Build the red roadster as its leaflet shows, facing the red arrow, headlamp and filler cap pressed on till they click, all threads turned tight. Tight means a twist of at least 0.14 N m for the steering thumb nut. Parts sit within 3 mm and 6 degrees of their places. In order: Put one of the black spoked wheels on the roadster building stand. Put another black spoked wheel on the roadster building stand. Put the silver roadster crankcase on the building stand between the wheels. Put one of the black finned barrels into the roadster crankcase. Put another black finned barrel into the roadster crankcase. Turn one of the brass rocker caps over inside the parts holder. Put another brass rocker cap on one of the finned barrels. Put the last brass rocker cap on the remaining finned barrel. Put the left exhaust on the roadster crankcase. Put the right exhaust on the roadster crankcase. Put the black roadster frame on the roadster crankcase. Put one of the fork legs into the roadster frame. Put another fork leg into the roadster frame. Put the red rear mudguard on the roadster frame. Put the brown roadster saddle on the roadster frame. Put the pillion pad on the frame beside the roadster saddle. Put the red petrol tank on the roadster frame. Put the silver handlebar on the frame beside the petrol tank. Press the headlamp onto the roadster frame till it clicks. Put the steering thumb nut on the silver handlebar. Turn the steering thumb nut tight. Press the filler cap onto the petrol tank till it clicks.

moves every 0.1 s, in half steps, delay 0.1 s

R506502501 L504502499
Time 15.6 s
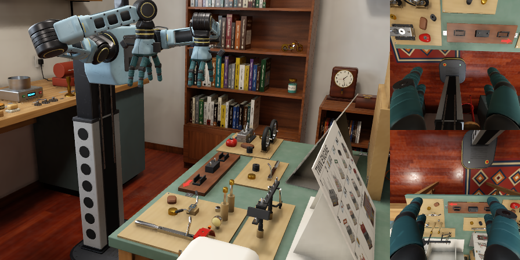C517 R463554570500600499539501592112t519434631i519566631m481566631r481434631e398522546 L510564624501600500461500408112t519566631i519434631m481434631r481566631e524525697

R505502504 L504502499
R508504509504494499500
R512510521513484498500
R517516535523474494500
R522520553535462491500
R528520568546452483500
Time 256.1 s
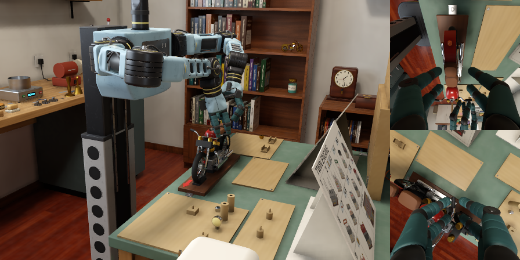C517 R528595563526596512515508402014t519485631i519515631m481515631r481485631e473533496 L534594604482590460591500459046t519531631i519469631m481469631r481531631e541534703

R492532389494462509500 L467508445470500513500e521518466
R489542371492456510500 L479524463480500509500e518520470
R489546364491452511500 L490540482e517518471
R488546360489452512500 L498546494e516514477
R488546360489452512500 L503536501
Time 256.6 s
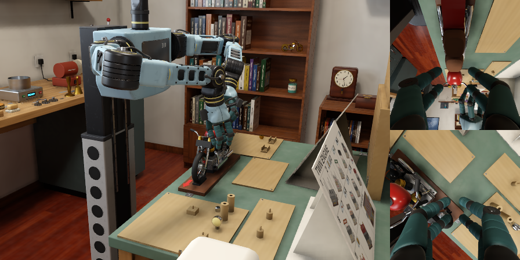C517 R526600542518597514538506408014t519485631i519515631m481515631r481485631e459534490 L527595592475580445591500459046t519531631i519469631m481469631r481531631e543538700

R487546361488452511500 L505522504
R486546359487452509500
R487546361486450507500
R486546359486450507500 L504504502
R487546361486450507500
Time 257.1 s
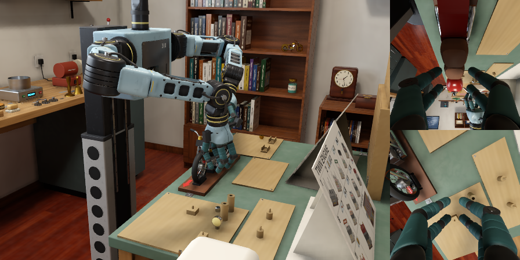C517 R523608514507599510566503425014t519485631i519515631m481515631r481485631e450536488 L527599592475579444591500459046t519531631i519469631m481469631r481531631e543539700

R487546361485452506500e483506497
R487544365486454505500
R490540380486458505500
R494536402488464504500
R496538435
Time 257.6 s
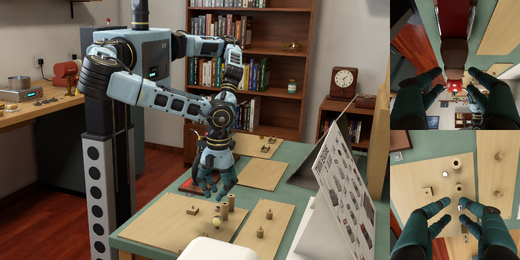C517 R520616489502600504585501447014t519485631i519515631m481515631r481485631e448538487 L527600592475579444591500459046t519531631i519469631m481469631r481531631e543539700

R499538464494486502500
R501530484
R502518496
hold
hold
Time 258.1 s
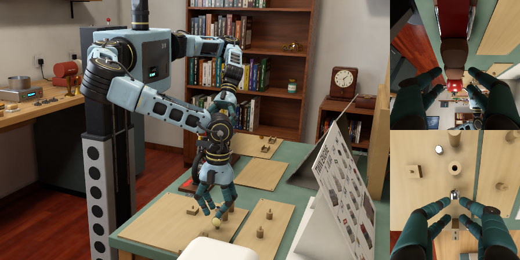C517 R519623478500600500591500459014t519485631i519515631m481515631r481485631e449540488 L527600592475579444591500459046t519531631i519469631m481469631r481531631e543539700

hold
hold
hold
R502500503 L505502504
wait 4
R501506502t500490500i500510500m500510500r500490500
R501510502
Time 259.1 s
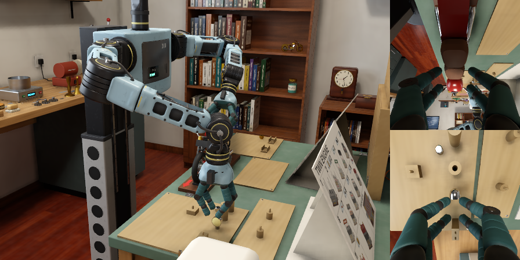C517 R519623478500600500591500459014t519485631i519515631m481515631r481485631e449540488 L527599592475579444591500459046t519531631i519469631m481469631r481531631e543539700

R501514502
R503514501
R503514501m500501500
R502514503
R502514503
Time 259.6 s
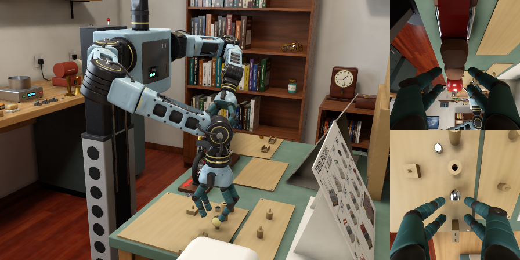C517 R518624478500600500591500459033t519475631i519524631m481525631r481475631e450540488 L527599592475579444591500459046t519531631i519469631m481469631r481531631e543539700

R502516503
R501524502
R501534502
R501536502
R501534502
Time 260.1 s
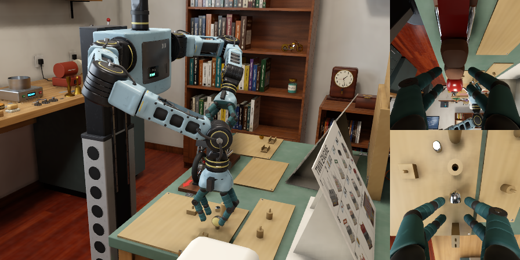C517 R518627478500600500591500459034t519475631i519525631m481525631r481475631e451542488 L527599592475579444591500459046t519531631i519469631m481469631r481531631e543539700

hold
hold
hold
hold
Rt500505500i500495500m500494500r500506500
R504502502m500490500r500510500
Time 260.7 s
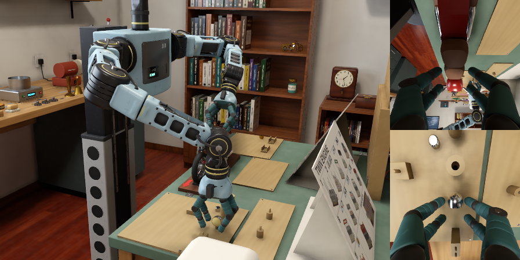C517 R518632478500600500591500459034t519475631i519525631m481525631r481475631e452543488 L527599592475579444591500459046t519531631i519469631m481469631r481531631e543539700

Rt500505500i500495500m500495500r500505500
R504502502500502500500t500505500i500495500m500495500r500505500
Rt500502499i500497499m500498499r500502499
R501500502500500500500t500505498i500491497m500493498r500507498
R501488502t500508497i500486495m500489496r500511496
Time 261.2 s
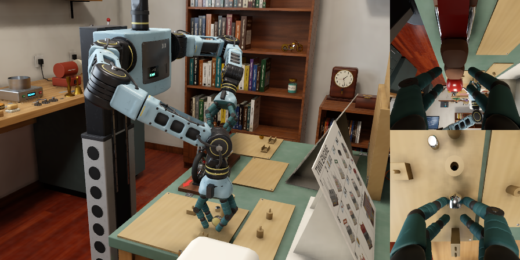C517 R519632478500600500591500459025t519480632i519521632m481517631r481483631e452543488 L527599592475579444591500459046t519531631i519469631m481469631r481531631e543539700

R501472502r500511496
R502460506t500509497i500486495m500492497r500508497
R501452509
R499450520e477478494
R498450536
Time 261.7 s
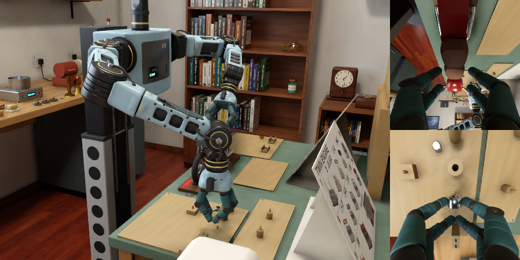C517 R518626479500600500591499459023t519481631i519520631m481507627r481493627e450542488 L527599592475579444591500459046t519531631i519469631m481469631r481531631e543539700

R495450564
R489448590
R486448614
R484446625
R484450632
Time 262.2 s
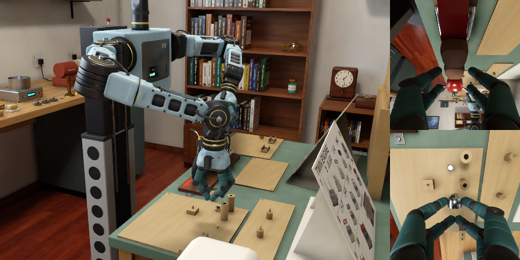C517 R517616491501600499591499459023t519481631i519520631m481507627r481493627e446537487 L527599592475579444591500459046t519531631i519469631m481469631r481531631e543539700

R485450634e493484497
R485452634e503486501
R484452635e511484502
R484454635e518488502
R484454635e528484505
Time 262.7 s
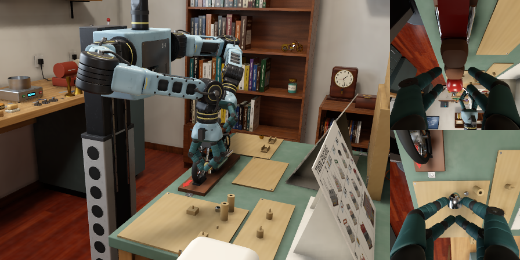C517 R513607514501600499591499459023t519481631i519520631m481507627r481493627e447535487 L527599592475579444591500459046t519531631i519469631m481469631r481531631e543539700

R484456635
R485456629503498501500
R487462616
R490474594
R494494565
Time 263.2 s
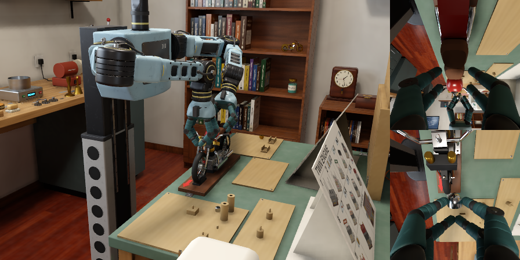C517 R509596541501600499591499460023t519481631i519520631m481507627r481493627e458531490 L527599592475579444591500459046t519531631i519469631m481469631r481531631e543540700

R497514538
R501518519
hold
R503508505
hold
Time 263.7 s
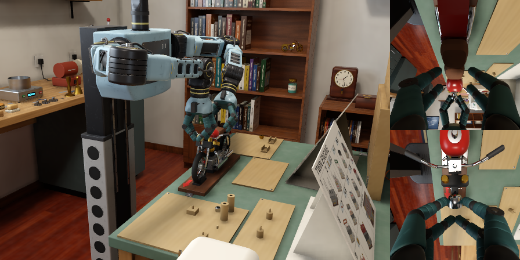C517 R508596550501600500592499460023t519481631i519520631m481507627r481493627e464531492 L527599592475579444591500459046t519531631i519469631m481469631r481531631e543539700

hold
hold
R506504501499500503500 L505502504498500501500t500494500i500506500m500506500r500494500
R506506501498500504500 Lt500488500i500512500m500512500r500488500
R506510501 Lt500493500i500506500m500506500r500494500
R506514501 Lt500492498i500513497m500513497r500487497
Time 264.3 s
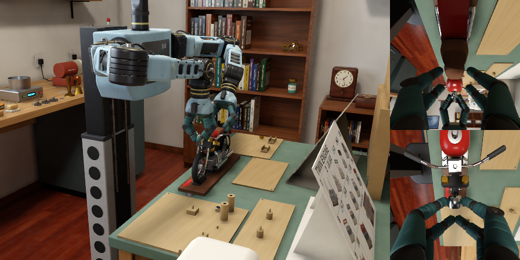C517 R508597550500600500592500460023t519481631i519520631m481507627r481493627e465531492 L527599592475579444591500459037t519526631i519473631m481474631r481526631e543540700

R503518501 Lt500483493i500528488m500526489r500474489
R503520501 Lt500473487i500541477m500538478r500462478
R503518501 Lt500473487i500542476m500532480
R506514501 Lt500475489i500539479m500521487r500479487
R506510501 L506512501t500479492i500531484m500518490r500482490
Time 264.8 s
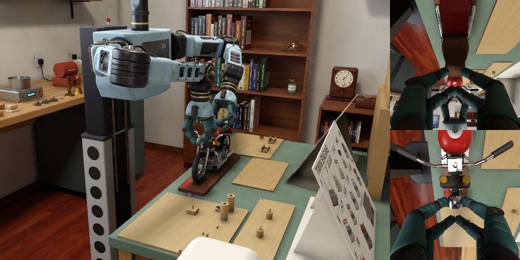C517 R508600550499600499592501460023t519481631i519520631m481507627r481493627e466533492 L527598592475579443591500459018t519517628i519483628m481495625r481505624e543539700

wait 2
Lt500481493i500529486m500516491r500484491
Lt500485495i500524491m500511495r500489495
Lt500489497i500518494m500506498r500495498
Rt500507499i500489497m500499500 Lt500494498i500512497m500500501r500501500
Rt500502500i500496499r500501500 L506516501t500498500i500505499m500494502r500506502
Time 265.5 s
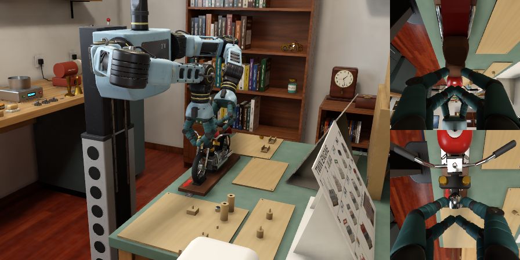C517 R508601550499600499592501460023t519481631i519520631m481507627r481493627e466533492 L527598592475579443591500459018t518517629i519483629m481494626r481506626e543539700

R506504501498502501500t500499500i500501500m500501500r500499500 Li500504500m500493502r500507503
Rt500497499i500503500m500503500r500497500
R506502501500500500500t500495499i500505500m500505500r500495500 Lm500497501
R506488501t500494500i500506500m500513502r500487502 Li500506499
R504474502502500499500i500503500m500513503r500487503
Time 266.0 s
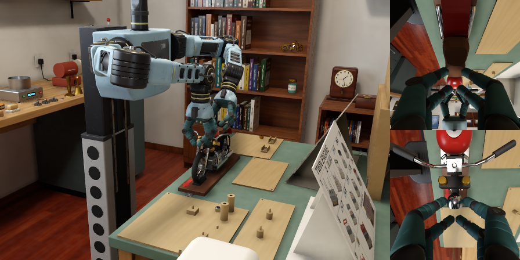C517 R508601550499600499591501459029t519477630i519523631m481509628r481491627e466533493 L527598592475579444591500459021t518518630i519481630m481488628r481512629e543539700

R504466502t500500501m500512503r500488503 L504516502
R506464501i500499500e470480489
R517476496m500504501r500496501
R528488491
R537498487r500498500
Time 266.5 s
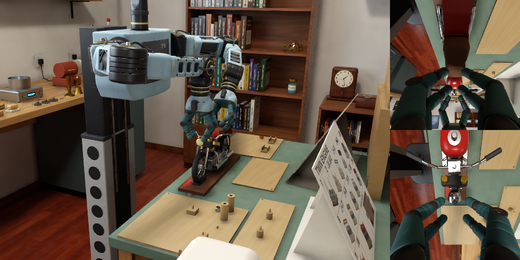C517 R508595550500600500591500459034t519475631i519525631m481523631r481477631e465530492 L527598592475579444591500459021t518519630i519482630m481487629r481513629e543539700

R538502488m500501500
R530504491
R519506496
R511512498
R507516500
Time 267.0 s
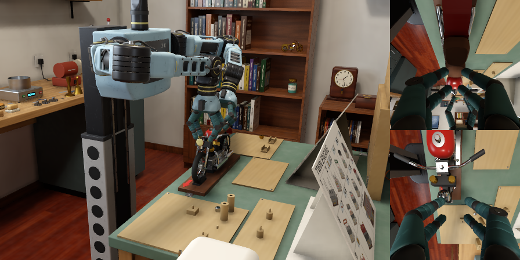C517 R514594548499600500591500459034t519475631i519525631m481525631r481475631e467530493 L527598592475579444591500459021t518519630i519482630m481487629r481513629e543539700

R506518501
R506518501t500499500
R506520501
hold
R506512501
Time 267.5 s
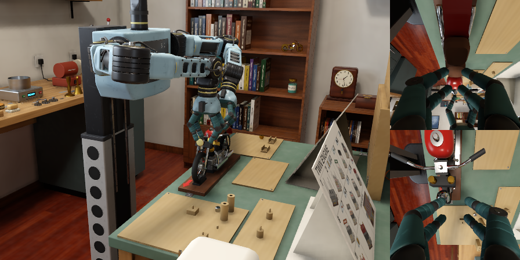C517 R514595547499600500591501459033t518476630i519525631m481525631r481475631e467531493 L527598592475579443591499459021t518519630i519482630m481487629r481513629e543539700

R504504499
R504496499t500498501
R501490502
R488490508t500499501
R476494514
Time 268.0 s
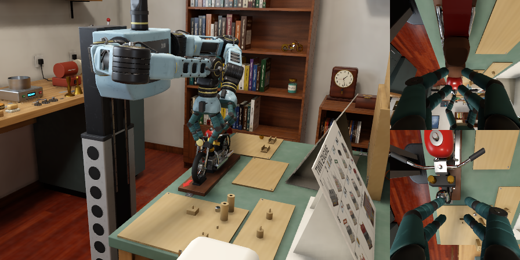C517 R514595547499600500591501459035t518474631i519525631m481525631r481475631e466531493 L527598592475579444591500459021t518519630i519481630m481487629r481513629e543539700

R470500516t500501500
R476506514
R485520510
R495534506
R501542502e480512492
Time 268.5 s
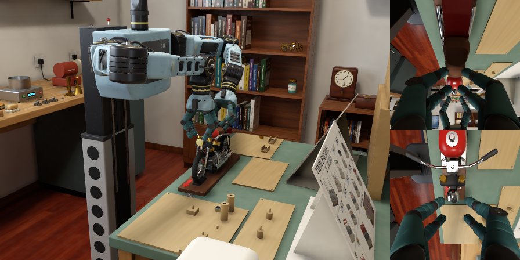C517 R508594550500600500591500459034t518475631i519525631m481525631r481475631e465531492 L527598592475579443591500459021t518519630i519481630m481487629r481513629e543539700

R504540502
R506528501
hold
hold
hold
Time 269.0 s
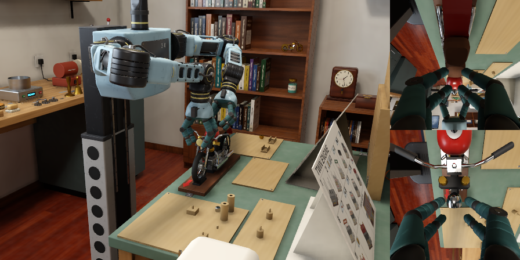C517 R508600550500600500591500459034t518475631i519525631m481525631r481475631e466532492 L527598592475579443591500459021t518519630i519481630m481487629r481513629e543539700

hold
hold
hold
R507504500
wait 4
Rt500505500i500495500m500495500r500510500
R504504502500502500500
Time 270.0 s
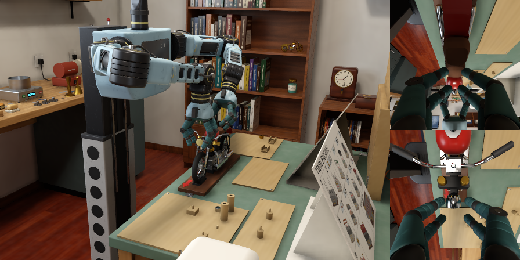C517 R508601550500600500591500459034t518475631i519525631m481525631r481475631e466533492 L527598592475579443591500459021t518519630i519481630m481487629r481513629e543539700

Rt500506500i500495500m500495500r500504500
R506504501500500500500t500500499i500495500m500495500r500504500
Rt500499500i500499500m500495500
Rt500503499i500498499m500499499r500501499
R504502499t500508498i500494498m500495498r500505498
